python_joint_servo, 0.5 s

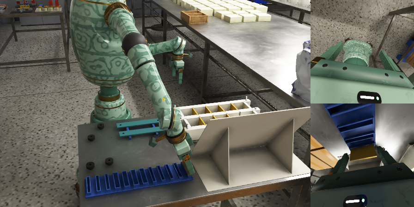R joints 48 90 -111 49 -14 48 79, 206 -765 848, 34 0 -94, -1 100 0, 86. L joints 28 -6 -38 87 63 -139 93, 412 13 836, 0 0 -100, 0 -100 0, 110. Torso joints 377. Base. Camera -110 -1563 1545, 21 86 -47, 97 -24 1
right.servo_j([0.832, 1.567, -1.945, 0.853, -0.249, 0.830, 1.372])
right.gripper.move(0.086)
left.servo_j([0.485, -0.104, -0.658, 1.518, 1.095, -2.422, 1.629])
left.gripper.move(0.110)
torso.move(0.377)
base.move(0.000, 0.000, 0.000)

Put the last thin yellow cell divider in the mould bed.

right.servo_j([0.832, 1.569, -1.944, 0.856, -0.252, 0.830, 1.375])
right.gripper.move(0.046)
